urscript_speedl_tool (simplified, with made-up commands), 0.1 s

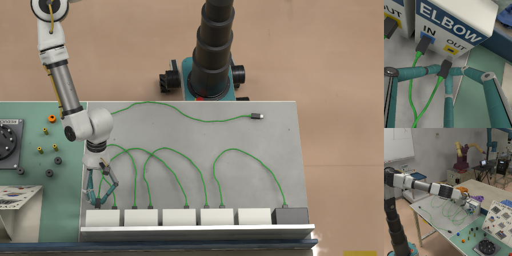R -238 1698 500, -7 81 -58, -100 -5 6, 7, tips 0 -21 197, 4 3 200, -2 3 199. Base. Camera 1753, 4 91 41, 100 -4 0

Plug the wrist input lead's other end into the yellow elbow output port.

speedl(in_tool([-0.001, -0.003, 0.003, 0.00, 0.00, 0.00]), a=5)
rq_move(198)
set_thumb([0.000, 0.000, 0.000])
set_index([0.000, 0.000, 0.000])
set_middle([0.000, 0.000, 0.000])
set_base([0.000, 0.000, 0.00])
